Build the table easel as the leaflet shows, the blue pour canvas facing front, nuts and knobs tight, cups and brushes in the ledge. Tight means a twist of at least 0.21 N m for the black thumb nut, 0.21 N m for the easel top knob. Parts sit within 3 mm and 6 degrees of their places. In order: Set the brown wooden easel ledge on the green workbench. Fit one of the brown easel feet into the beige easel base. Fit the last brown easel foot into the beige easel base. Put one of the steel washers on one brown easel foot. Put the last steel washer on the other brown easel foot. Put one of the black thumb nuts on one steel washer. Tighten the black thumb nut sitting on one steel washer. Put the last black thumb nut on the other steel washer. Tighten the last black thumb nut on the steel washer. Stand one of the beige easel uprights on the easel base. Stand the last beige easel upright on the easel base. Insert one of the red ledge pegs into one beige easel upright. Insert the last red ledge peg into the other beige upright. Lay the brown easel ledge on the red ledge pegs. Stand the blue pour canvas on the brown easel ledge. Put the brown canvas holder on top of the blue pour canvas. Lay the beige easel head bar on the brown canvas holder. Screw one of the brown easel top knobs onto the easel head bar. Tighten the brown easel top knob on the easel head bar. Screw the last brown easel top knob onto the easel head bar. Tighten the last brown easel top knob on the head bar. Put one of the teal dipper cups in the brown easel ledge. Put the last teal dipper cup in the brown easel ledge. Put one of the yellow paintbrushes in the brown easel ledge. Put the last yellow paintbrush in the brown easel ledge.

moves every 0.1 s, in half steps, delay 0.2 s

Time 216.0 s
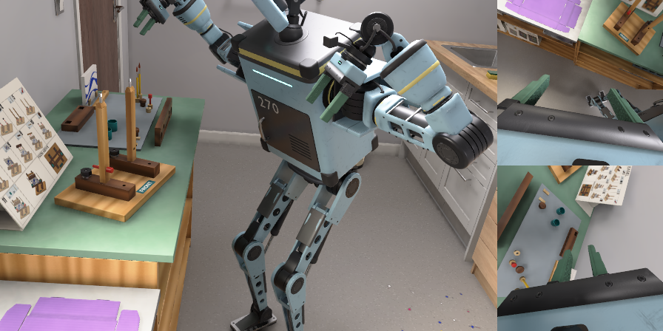C527 R409603716455567441451426454031e488623751 L549598520451587491484501599110e628602501

R517530560485520470500e542466511
R515544550485520470500
R511558540487520470500
R507568530489520470500
R504580522489520470500
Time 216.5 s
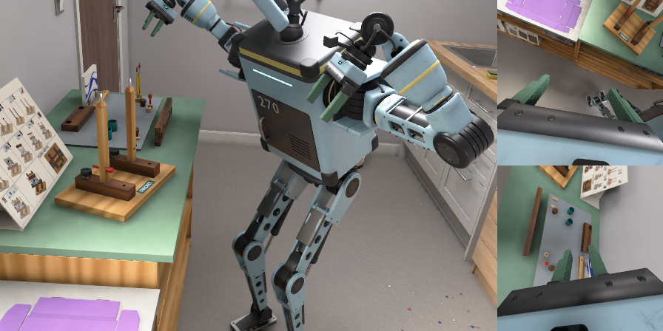C527 R414610733463569437426438475031e497616753 L549598520451587491484501599110e628602501

R502586516489520470500
R502588514489520470500e506516500
R500590514489520468500e502516496
R500588512487520468500e496512498
R502588512487520468500e494510498
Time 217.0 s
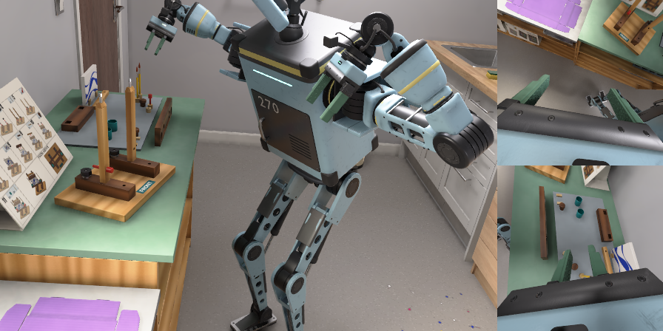C527 R415631740471572436408460496031e501619753 L549598520451587491484501599110e628602501

R502590514489520468500e492512496
R502588512491520470500e488514496
R500580508491518474500
R500572502494514480500
R498554494496508488500
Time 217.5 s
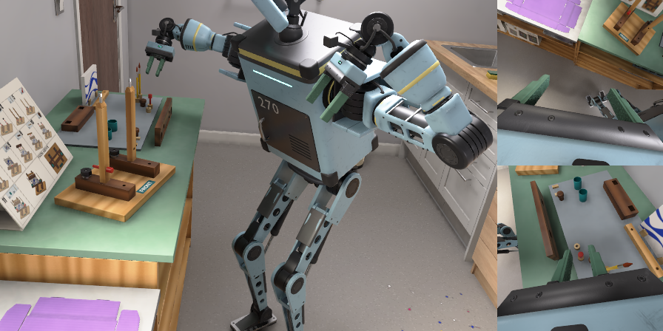C527 R415655743480572433402489517031e499623752 L549598520451587491484501599110e628602501

R496534490
R498516492
hold
hold
hold
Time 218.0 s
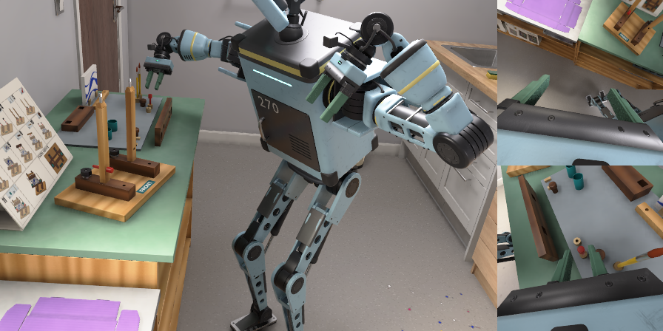C527 R414667742483571432403499524031e497625752 L549598520451587491484501599110e628602501

hold
R498508496
R498516490
R496522486
R496526486
R496524488
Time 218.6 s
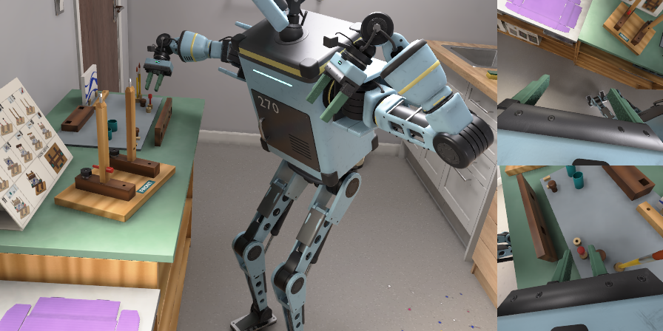C527 R414669741483571432403499524031e497626751 L549598520451587491484501599110e628602501

R498520490
hold
R500504498
hold
R500500500500500498469
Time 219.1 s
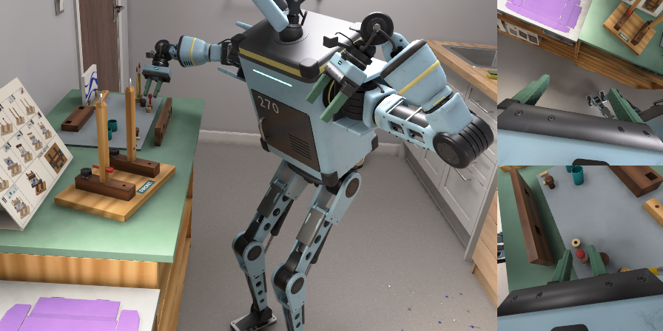C527 R413675738483571432403499524031e496628751 L549598520451587491484501599110e628602501

hold
R500500500500500500500
hold
hold
hold
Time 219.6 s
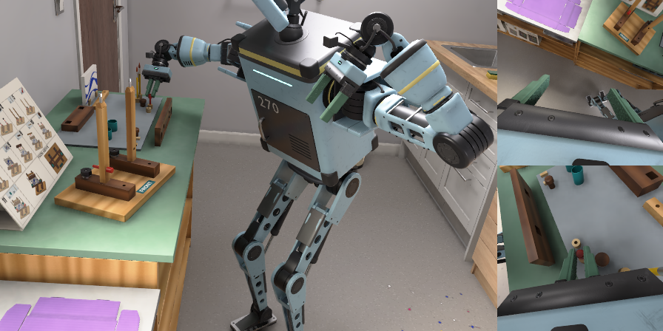C527 R413675738483571432403500524014e496628751 L549598520451587491484501599110e628602501

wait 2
R500488500
R500472500e502496502
R500458500e504494502
R500454492500500502500
R499466466504496508500
R499484438510492516500
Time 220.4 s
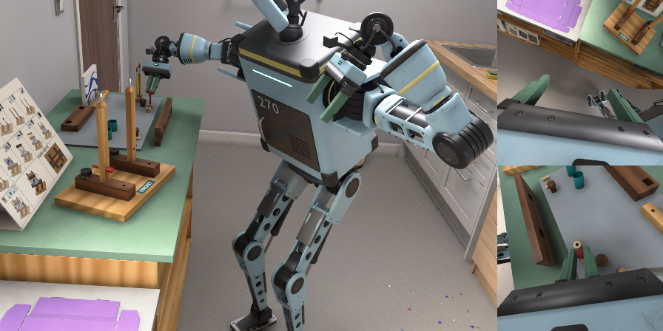C527 R413669738483571432403500524014e497627751 L549598520451587491484501599110e628602501

R488494414514490522500
R480500402517490524500e516512498
R476502396517488524500e504510498
R474500395519488526500e492506498
R476500396519488526500e482500498
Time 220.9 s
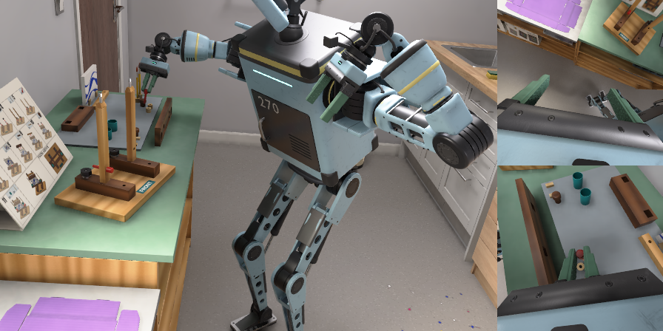C527 R412665721477575438403483516014e502627752 L549598520451587491484501599110e628602501

R476498396517488526500e472494499
R476500396517486526500e460488499
R474502397519486524500e446484497
R474500399520488522500e436478495
R476498396522488522500e420472488
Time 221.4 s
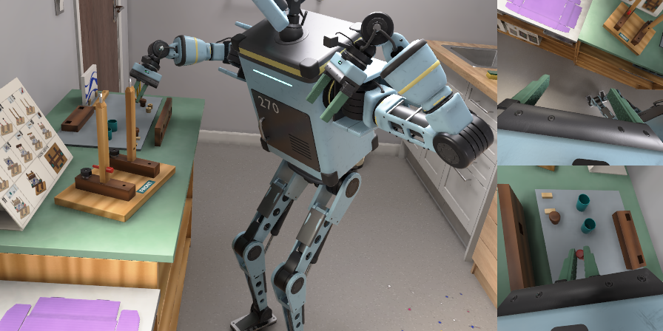C527 R405665692465578447409459500014e496626751 L549598520451587491484501599110e628602501

R478502398522488520500e410470480
R476500396522486520500e399470470
R476500396524486519500e389466456
R476500398524486519500
R480500398524488519500
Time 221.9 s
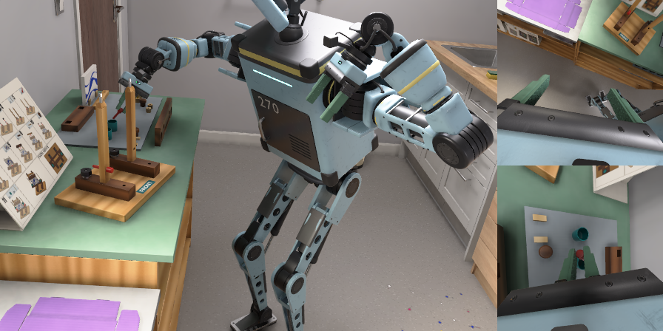C527 R400666664456579458419444480014e474619747 L549598520451587491484501599110e628602501

R486500398526488521500
R504498400528486519500
R524500403528484517500
R546500413528486515500
R562500421530486513500
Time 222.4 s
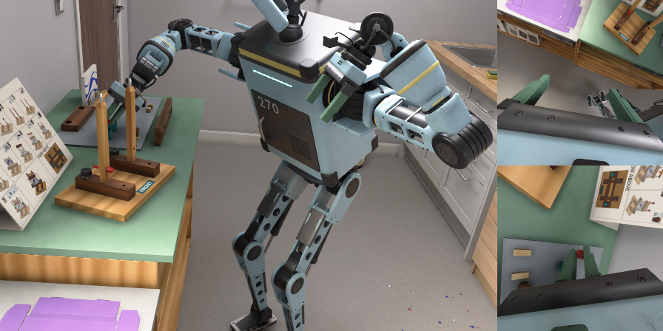C527 R397666636445578471435438456014e445606727 L549598520451587491484501599110e627602501

R575498428530488511500
R581498432530488511500
R583500434528488511500
R583500436528488511500e473482347
R581498434530488511500e487476336
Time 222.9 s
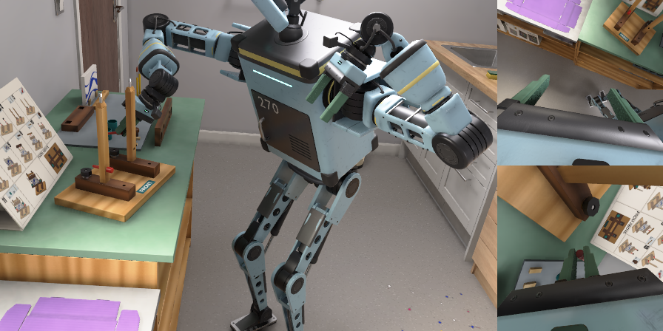C527 R414666616438577484450445433014e427599695 L549598520451587491484501599110e627602501

R581498434530488511500e503476336
R581500434528488509500e521488342
R579498432528488509500e535492349
R565506435528488509500e545494363
R545512439524490507500e550486387
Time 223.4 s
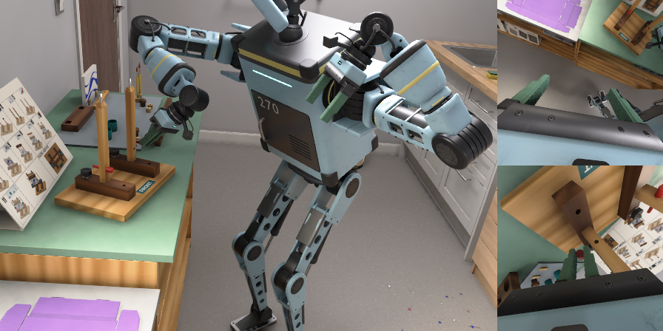C527 R437666599431572496464461416014e426594653 L549598520451587491484501599110e628602501

R511508464514494504500e535474439
R486504490e510480490
R482500504e498492508
R492502504 Le504500502
hold
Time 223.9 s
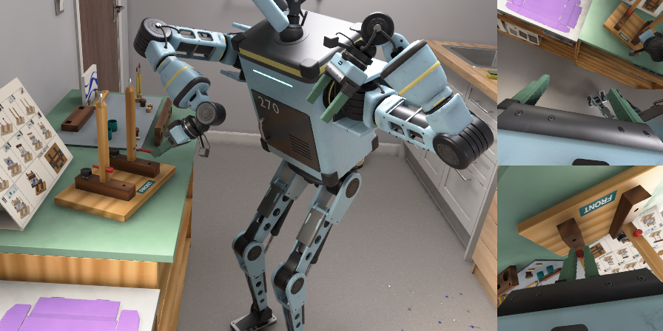C527 R445667587427568503472474408014e436590630 L549598520451587491484501599110e628602501

hold
hold
hold
R496500502
R494500502
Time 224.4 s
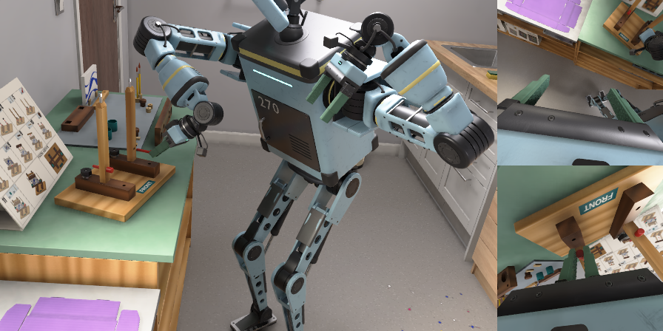C527 R444668587427568503472474408014e435589631 L549598520451587491484501599110e628602501

R492500502
R492502502
hold
hold
hold
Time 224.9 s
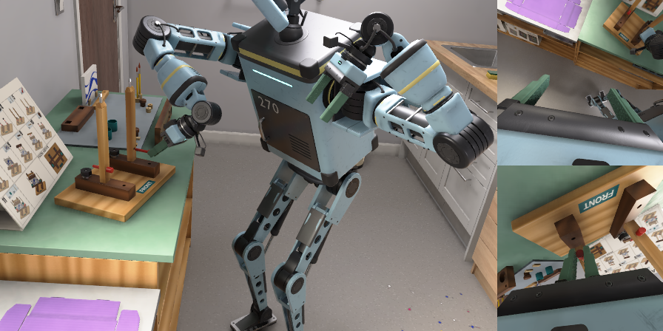C527 R443668588427568503472474408014e435589632 L549598520451587491484501599110e628602501

R496498502500500502507
R494498502
R492498502
R490498502
R486498504
R482500506
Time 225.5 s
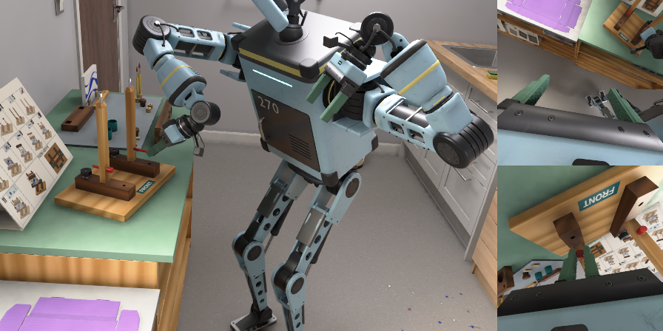C527 R442668588426568503472474408015e434589633 L549598520451587491484501599110e628602501

R482500506
R484500504
R490500502
hold
hold
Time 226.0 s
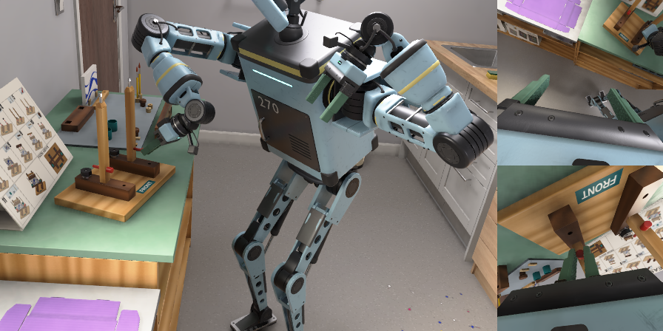C527 R437668590426568503472474408015e433588636 L549598520451587491484501599110e628602501

hold
R494500502
R488500504
R484500506
R484500506
R484500504
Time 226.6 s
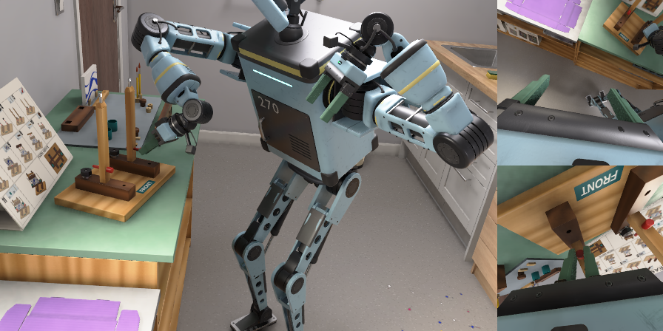C527 R436668590426568503472474408015e432588638 L549598520451587491484501599110e628602501

R486500504
R488500504
R490500504
hold
hold
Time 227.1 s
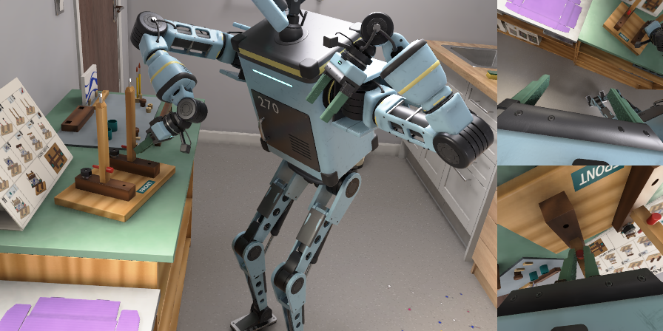C527 R432668591426568503472474408015e431588641 L549598520451587491484501599110e628602501

hold
R500500500500502500514
hold
hold
hold
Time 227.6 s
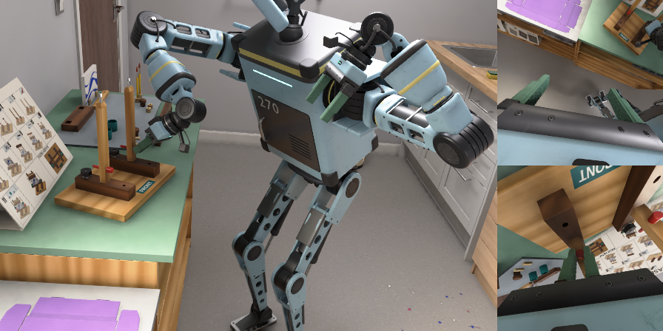C527 R431668592426568503471474408022e431588641 L549598520451587491484501599110e628602501

hold
hold
R508492500
R518482500
R528476503500502496500
R530476513500508490504
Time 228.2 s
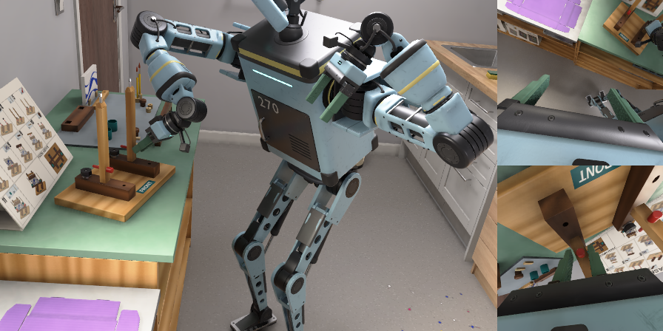C527 R432666592426568504471474408029e431588641 L549598520451587491484501599110e628602501

R527482529498514482500
R523490544495520476500
R521494550493524472500
R521494550493524470504
R519494550495524470500
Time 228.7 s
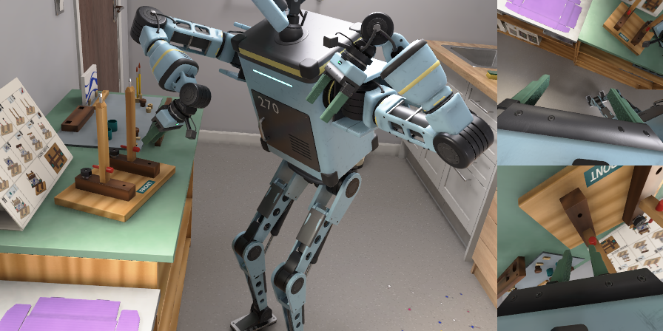C527 R439662599438578510457477413033e430585647 L549598520451587491484501599110e628602501

R517494550495524472500
R515496550495524472500
R511498552495524472500
R505500560493522476500
R495502570494522482500
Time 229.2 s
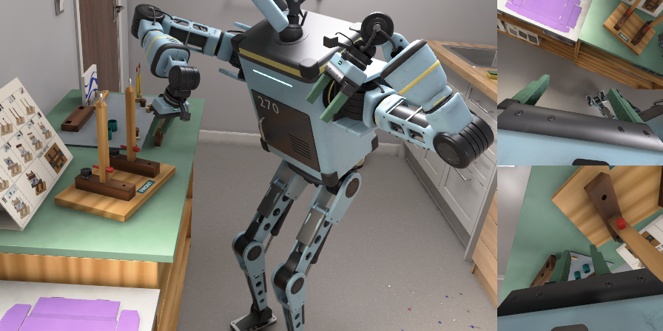C527 R443660612464592517434488426037e426586665 L549598520451587491484501599110e628602501

R486506584494522484500e514520618
R478510594494524482500e527528635
R474512599494526482500e539538637
R472514601494526482500e551546633
R472512599494526482500e563546623
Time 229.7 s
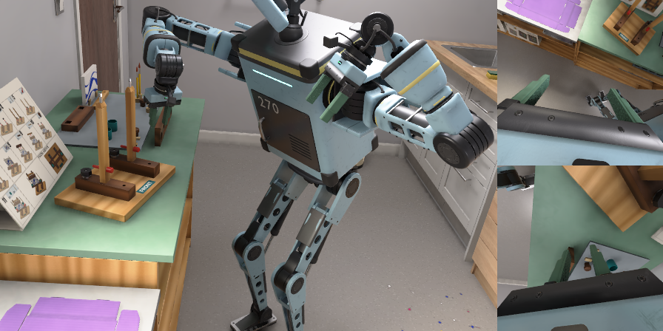C527 R439661634484597517418497442037e428592695 L549598520451587491484501599110e628602501

R474512597494526482500
R478510598494526482500
R484508598492528482500
R494506600492530492500
R504506602492530504500e610560576
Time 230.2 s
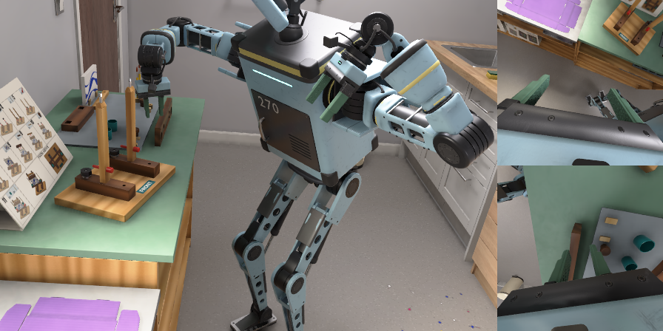C527 R432664660505599512407509464037e445605727 L549598520451587491484501599110e628602501

R514502600492532510500e621568565
R522502596492532512500e625556551
R520506582494526512500e613528540
R515514564496520508500
R509520534498512504500
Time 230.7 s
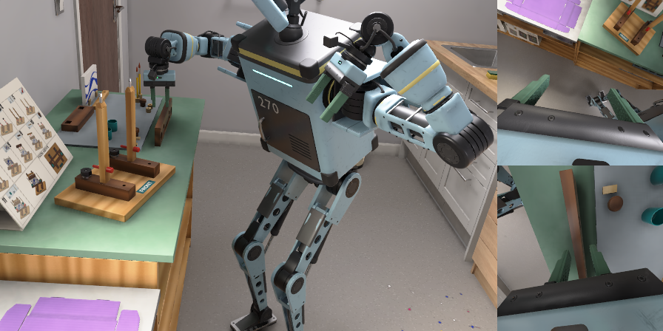C527 R434665687502600502400502491037e475620747 L549598520451587491484501599110e628602501

R502524512
R500516500
R500506500
hold
hold
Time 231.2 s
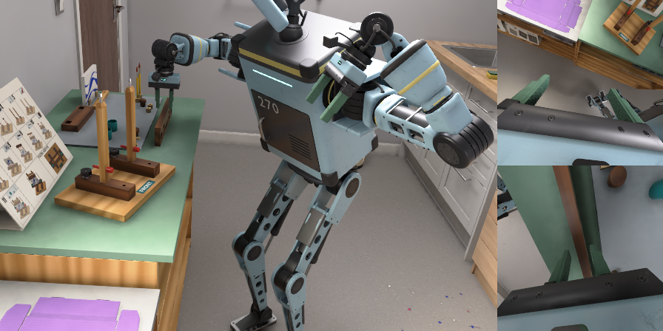C527 R435669694500600500400500498037e488622751 L549598520451587491484501599110e628602501

hold
R498510498502502500500
R498520496
R498526498
R498528500
R500530500e502506500
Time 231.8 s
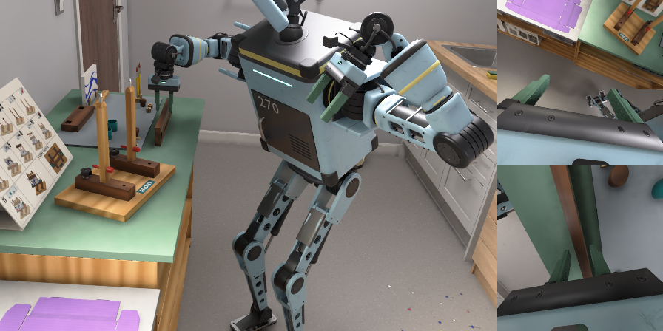C527 R435672693500600501400500499037e487621751 L549598520451587491484501599110e628602501

R500530500
R500528500
R500522500
R500512500
hold
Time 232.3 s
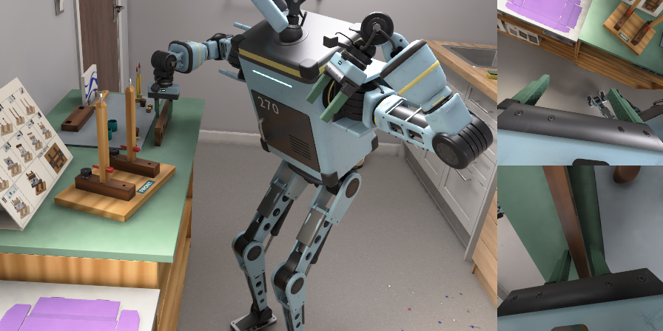C527 R435680693500600501400500499037e487622751 L549598520451587491484501599110e628602501

hold
R500500500500500500464
hold
hold
hold
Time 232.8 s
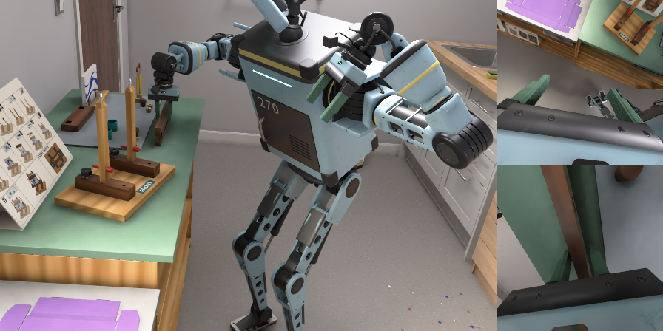C527 R435681693500600501400500499027e487621751 L549598520451587491484501599110e628602501

hold
hold
R500486500 L488502504504500502484
R500472498 L474504513510502506467
R500458496e500504500 L452508523516504510500
R502448492498500498500e496506498 L431512531522506512466
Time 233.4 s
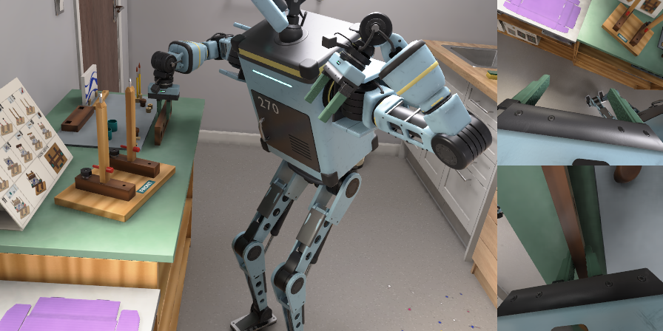C527 R435679693500600501400500499020e487621751 L547598521450586493484499599102e627602501

R507448470490504490500e482500496 L413516540526506513500
R513454446480506482500e468500491 L407516544530508517478
R517458432475508477500e460500489 L405516544532508517500
R518456426473508475500e456496487 L403514544532508517500
R518454424471508475500e458496485 L403514546532506517500
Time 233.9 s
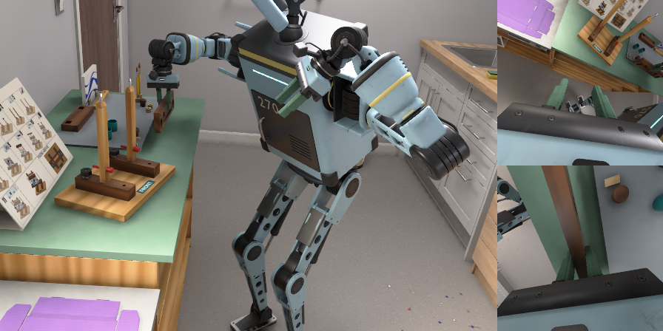C527 R437667685508599491400509502020e483622750 L526602530439578515491475596044e614607495

R518452422471508475500e462496487 L403514546532506519500
R518454424471508475500 L409514548530508519500
R518454424471508473500 L413514552532508519500
R518454424471508473500 L423514560532508517500
R518452424473506473500 L431514567532508515500
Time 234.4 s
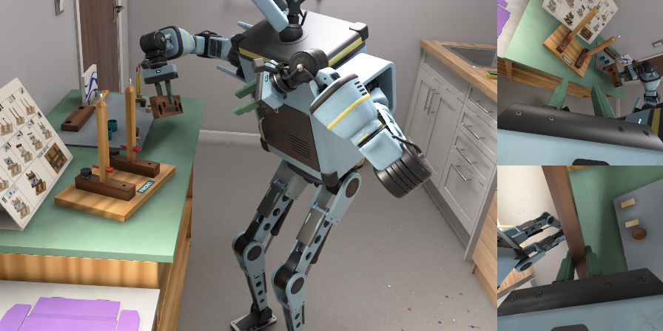C527 R443655665530589466406533504020e472620746 L501606542430560540504448585044e595618492

R518452426473506473500e464490481 L442512575532510515500
R516450426473506471500 L450512583532512513500
R516450426473506471500 L458514591530512513500
R516450426475506471500 L464514597532512513500
R518452428475506471500 L468512599532512513500
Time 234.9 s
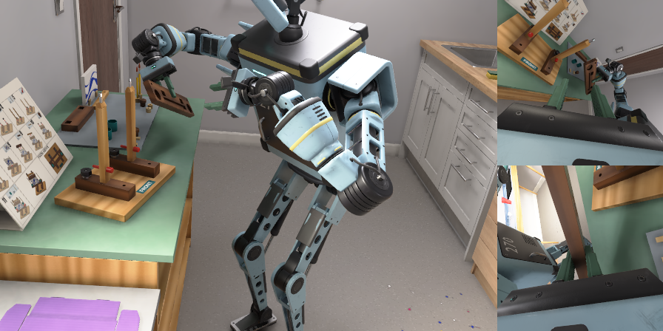C527 R448642645549568445418557498020e463616741 L484609562429535561520427565044e578633495

R519450430473506471500 L468512595532512513500
R519450432473506471500 L470512589530510511500
R521450430475506471500 L474510579526510509500
R525450431477504470500 L481506556518508508500
R527450431475504471500 L489506534512504506500
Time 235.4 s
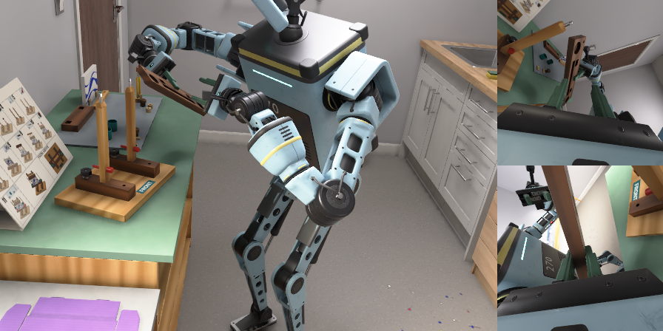C527 R454629626561539431436576487020e454610735 L475613587434507575535415539044e563652508

R529450433475504471500 L494502514
R527454437477502472500 L500500504
R519464454482502478500
R511478468488502484500
R506490486
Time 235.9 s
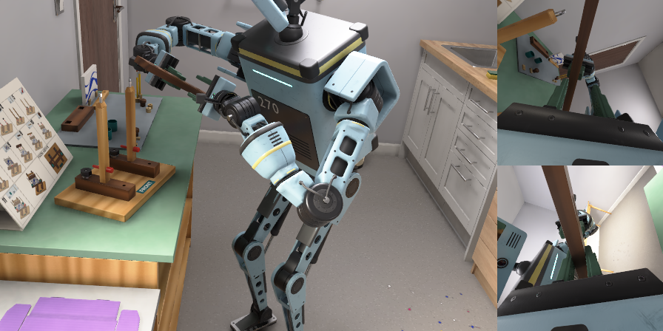C527 R462616608565507425458586472020e444604726 L472613594436499577539414532044e558658515

R502496496
hold
hold
L494502508
L488504516500502500500
L482506522
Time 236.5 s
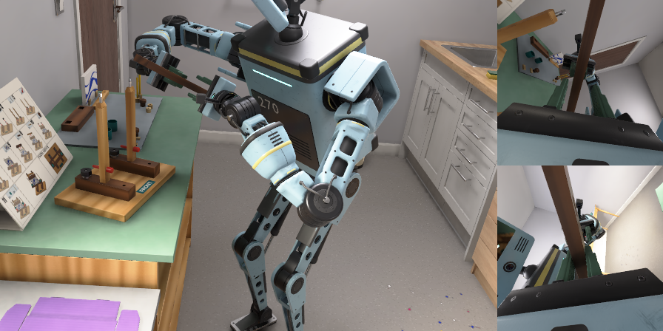C527 R463614605565502424462587469020e442603723 L472614594436499577539414532044e559658515

L481506524498502500500
L481506526e474496511
L481502524
L481500524
L481498524
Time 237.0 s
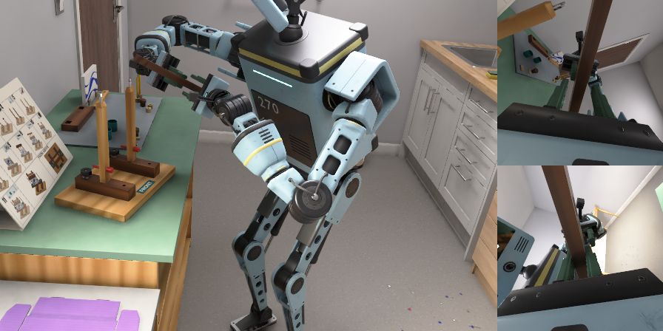C527 R463614605565502424462587469020e442603723 L467615600437500578539414532044e553658518

L482500520
L488500516
L494500510
hold
hold
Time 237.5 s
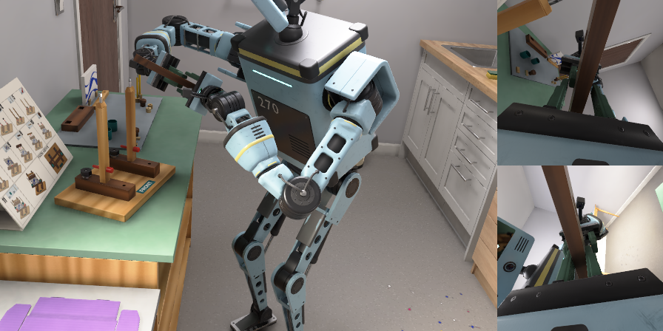C527 R463614605565502424462587469020e442603723 L463615605437500578540414532044e547658522

L500502500500500500460
L500500500500500500460
L500500500500500500460
hold
hold
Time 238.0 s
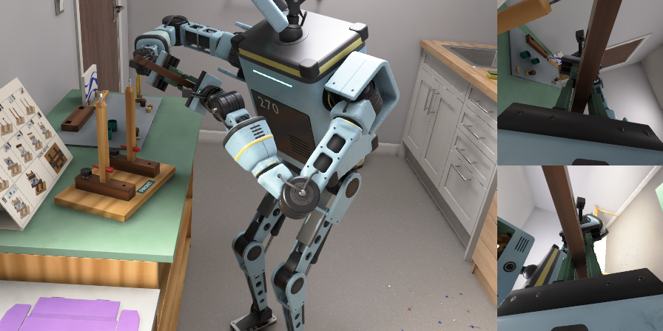C527 R463614605565502424462587469020e442603723 L463615605437500578539414532020e546658523

hold
hold
hold
R500500500500500498516
hold
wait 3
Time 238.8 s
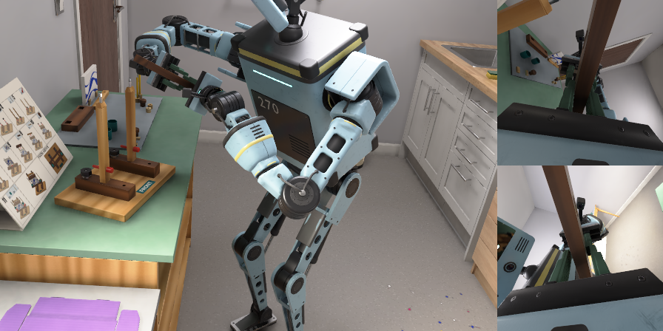C527 R463614605565501424462587469036e442603723 L463615605437500578539414532020e546658523

hold
R494500510
R484500520
R477498532
R471500539500500502500
R471508543506500506500
